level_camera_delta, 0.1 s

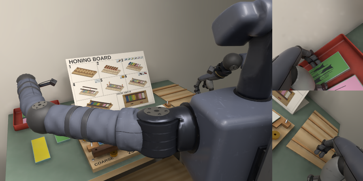R 336 417 872, 0 100 0, -50 0 87, 50, tips 14 14 124, 23 79 125, 6 79 125, -10 40 66, -21 39 60. L -484 495 840, -1 100 2, 49 2 -87, 45, tips 15 -17 124, 23 -76 126, 6 -76 125, -10 -43 56, -22 -42 51. Base. Camera 496, 0 41 91, 100 -1 0

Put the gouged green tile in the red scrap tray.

R500500500500500500499t500500500i500500501m500501500r500500500l500500500 L500501501500500500485t500495500i500503500m500503500r500500500l500500500 B500500500
